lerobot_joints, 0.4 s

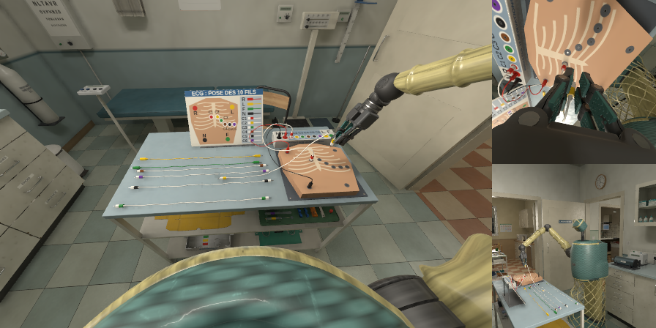R joints 162 45 -8 107 -24 -53 -94, 627 -487 1014, 2 37 -93, -100 7 0, 14. Torso joints 608. Base. Head -8 47. Camera 129 -13 1456, 68 -9 -73, -14 -99 0
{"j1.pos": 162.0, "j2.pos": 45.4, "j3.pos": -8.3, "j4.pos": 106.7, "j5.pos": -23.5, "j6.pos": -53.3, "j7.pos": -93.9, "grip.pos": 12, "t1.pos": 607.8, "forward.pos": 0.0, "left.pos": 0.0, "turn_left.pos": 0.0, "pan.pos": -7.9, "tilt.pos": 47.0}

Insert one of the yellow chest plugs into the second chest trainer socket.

{"j1.pos": 154.0, "j2.pos": 47.0, "j3.pos": -4.0, "j4.pos": 102.9, "j5.pos": -23.5, "j6.pos": -51.1, "j7.pos": -95.2, "grip.pos": 7, "t1.pos": 607.6, "forward.pos": -0.1, "left.pos": 0.0, "turn_left.pos": -0.1, "pan.pos": -7.9, "tilt.pos": 47.0}
